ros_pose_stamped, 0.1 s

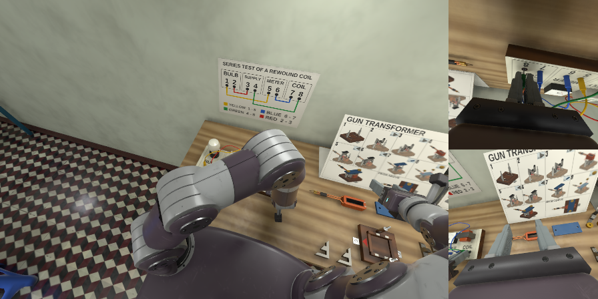R 415 -375 245, 79 1 -61, 1 -100 0, 49. L 411 -84 69, 58 -3 -81, 5 100 0, 11. Base. Camera 12 21 784, 58 19 -80, 31 -95 0
right_pose: {position: {x: 0.4147, y: -0.3749, z: 0.2448}, orientation: {x: -0.898, y: -0.007, z: -0.440, w: 0.002}}
right_gripper: {position: 0.0495}
left_pose: {position: {x: 0.4114, y: -0.0835, z: 0.0689}, orientation: {x: 0.023, y: 0.951, z: -0.006, w: 0.307}}
left_gripper: {position: 0.0106}
base: {forward: 0.0000, left: 0.0000, turn_left: 0.000}

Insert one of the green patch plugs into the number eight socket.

right_pose: {position: {x: 0.4147, y: -0.3751, z: 0.2447}, orientation: {x: -0.898, y: -0.007, z: -0.440, w: 0.002}}
left_pose: {position: {x: 0.4117, y: -0.0830, z: 0.0657}, orientation: {x: 0.023, y: 0.951, z: -0.006, w: 0.307}}
left_gripper: {position: 0.0001}
